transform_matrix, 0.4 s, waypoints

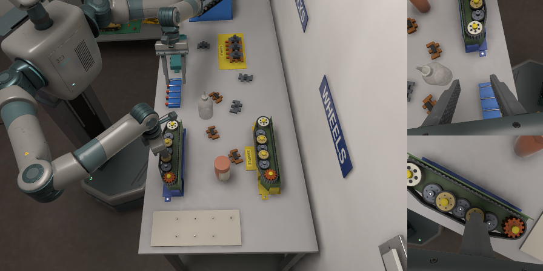R 599 -139 118, 6 7 -100, 73 -68 0, 0. L 478 164 175, 20 -38 -90, -89 -47 0, 60. Base. Camera 1045 -542 1122, -30 45 -84, 88 46 -6
right matrix: 0.676 0.734 0.058 0.599 0.731 -0.679 0.067 -0.139 0.088 -0.003 -0.996 0.118; gripper: 0.000
left matrix: 0.422 -0.885 0.197 0.478 -0.801 -0.465 -0.377 0.164 0.426 0.002 -0.905 0.175; gripper: 0.060
base: 0.000 0.000 0.000

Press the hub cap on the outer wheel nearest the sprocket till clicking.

right matrix: 0.677 0.734 0.057 0.598 0.731 -0.679 0.062 -0.139 0.084 0.000 -0.996 0.096
left matrix: 0.422 -0.885 0.197 0.477 -0.801 -0.465 -0.377 0.164 0.425 0.001 -0.905 0.174
